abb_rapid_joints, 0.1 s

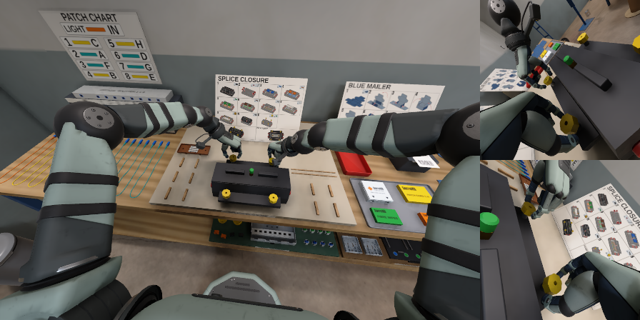R joints 132 15 32 101 17 -3 -33, 563 -81 100, -1 0 -100, 88 48 -1, 20, tips 13 17 104, 12 62 105, 5 36 62, -8 34 55. L joints 120 19 33 75 1 -47 -86, 567 83 104, 1 0 -100, -5 100 0, 20, tips 13 -17 105, 12 -62 106, 5 -37 62, -9 -34 55. Torso joints 675. Base. Head 6 49. Camera 133 8 586, 65 7 -75, 10 -99 0
T_ROB_R: MoveAbsJ [132.1,15.2,31.8,100.6,17.1,-2.6,-32.8], vmax, fine, tool0;
T_ROB_R: g_MoveTo 19.7;
T_ROB_R: Set_thumb [12.8,16.9,104.2];
T_ROB_R: Set_index [12.3,61.9,104.7];
T_ROB_R: Set_middle [5.3,36.4,61.7];
T_ROB_R: Set_ring [-8.2,33.9,55.4];
T_ROB_L: MoveAbsJ [120.1,18.6,33.5,75.4,1.1,-47.3,-86.5], vmax, fine, tool0;
T_ROB_L: g_MoveTo 20.0;
T_ROB_L: Set_thumb [12.9,-16.7,104.6];
T_ROB_L: Set_index [12.3,-61.9,105.6];
T_ROB_L: Set_middle [5.2,-36.7,61.9];
T_ROB_L: Set_ring [-8.7,-33.5,55.5];
Set_torso [675.3];
Set_base [0.0,0.0,0.0];
Set_head [5.9,48.8];

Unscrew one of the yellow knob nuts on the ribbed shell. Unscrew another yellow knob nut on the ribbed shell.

T_ROB_R: MoveAbsJ [133.1,6.6,35.9,101.8,35.0,3.5,-2.1], vmax, fine, tool0;
T_ROB_R: g_MoveTo 20.2;
T_ROB_R: Set_thumb [12.9,17.2,104.2];
T_ROB_R: Set_index [12.2,61.7,104.7];
T_ROB_R: Set_middle [5.3,36.6,62.1];
T_ROB_R: Set_ring [-8.2,33.9,55.6];
T_ROB_L: MoveAbsJ [112.8,11.2,31.1,56.8,-8.0,-72.0,-100.5], vmax, fine, tool0;
T_ROB_L: g_MoveTo 20.4;
T_ROB_L: Set_thumb [13.1,-16.5,104.6];
T_ROB_L: Set_index [12.2,-60.9,104.9];
T_ROB_L: Set_middle [5.2,-37.0,61.5];
T_ROB_L: Set_ring [-8.7,-33.5,55.6];
Set_base [0.1,0.0,0.0];
